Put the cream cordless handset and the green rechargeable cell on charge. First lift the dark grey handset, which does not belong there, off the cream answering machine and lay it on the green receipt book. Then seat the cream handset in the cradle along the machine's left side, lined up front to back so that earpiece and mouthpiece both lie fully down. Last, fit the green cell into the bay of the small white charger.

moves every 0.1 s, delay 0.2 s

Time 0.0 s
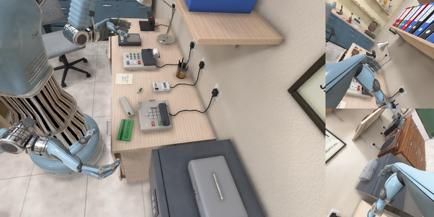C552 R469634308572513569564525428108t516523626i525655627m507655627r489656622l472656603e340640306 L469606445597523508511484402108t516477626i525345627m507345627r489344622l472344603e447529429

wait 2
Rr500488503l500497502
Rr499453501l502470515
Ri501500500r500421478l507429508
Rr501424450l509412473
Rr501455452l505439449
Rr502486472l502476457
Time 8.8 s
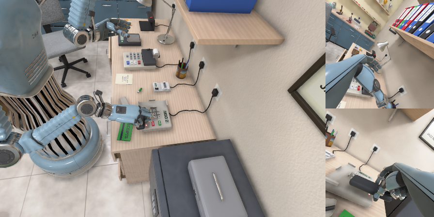C552 R489665356521597513598479504035t516564627i526616627m507616627r491565558l478562551e382648305 L469606445597523508511484402108t516477626i525345627m507345627r489344622l472344603e447529429

R471512484509503514500
R478517488507503511500
R486521493504502507500
R493520496502501504500
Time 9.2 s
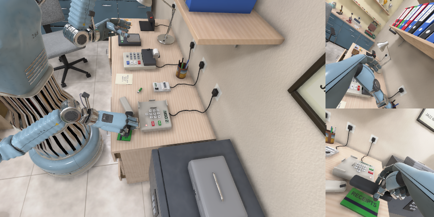C552 R476670349504597524600497498035t516564627i526616627m507616627r491565558l478562551e373644299 L469606445597523508511484402108t516477626i525345627m507345627r489344622l472344603e447529429

R497516499
R499510500
hold
hold
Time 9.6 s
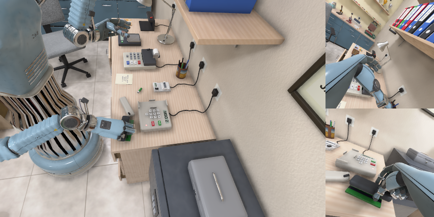C552 R474677348501597526600500497035t516564627i526616627m507616627r491565558l478562551e370645300 L469606445597523508511484402108t516477626i525345627m507345627r489344622l472344603e447529429

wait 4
R500498500
hold
hold
R501505499503499502500
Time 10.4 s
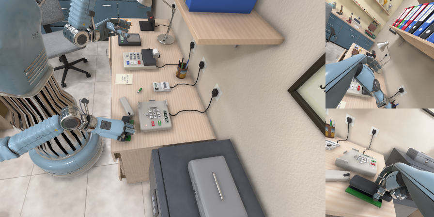C552 R474677348501597526600500497035t516564627i526616627m507616627r491565558l478562551e371645300 L469606445597523508511484402108t516477626i525345627m507345627r489344622l472344603e447529429

R501509498505499503500
R501509498503500502500e502497495
R500507500
R500504500
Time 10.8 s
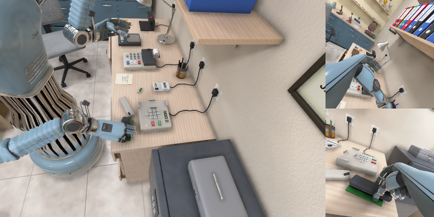C552 R474680348497595530600504498035t516564627i526616627m507616627r491565558l478562551e371644298 L469606445597523508511484402108t516477626i525345627m507345627r489344622l472344603e447529429

Rt501511499i499492499m500492499
Rt500504500i500497500m500497500
Rt500499500i500501500m500501500
Rt500497500i500503500m500503500
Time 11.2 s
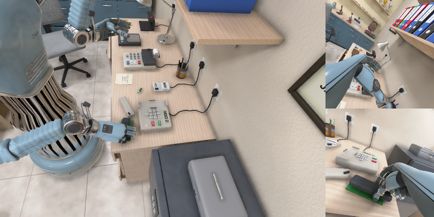C552 R474681348498595530600503497035t516564627i526616627m507616627r491565558l478562551e371644298 L469606445597523508511484402108t516477626i525345627m507345627r489344622l472344603e447529429

Rt500495501i500505500m500505500
Rt500489501i500510500m500510500r500499506l501498504
Rt500489501i500508500m500508500r500499505l501499504
Rt500494500i499504500m500504500r500499509l501499508
